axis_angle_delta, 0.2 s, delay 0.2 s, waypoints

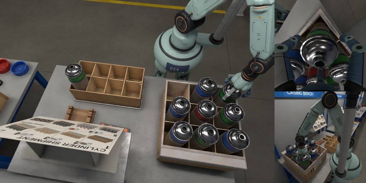R 291 277 280, 0 0 -100, 95 31 0, 114, tips 0 -65 147, 57 32 147, -56 32 147. Base. Camera 792 -156 1083, -47 -7 -88, -16 99 0

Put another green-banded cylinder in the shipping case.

position: -0.1 0.0 -1.2; rotation: 0.64 -0.76 0.13 0.2; gripper: 11.5; thumb: 0.0 0.0 0.0; index: 0.0 0.0 0.0; middle: 0.0 0.0 0.0
base: 0.0 0.0 0.0
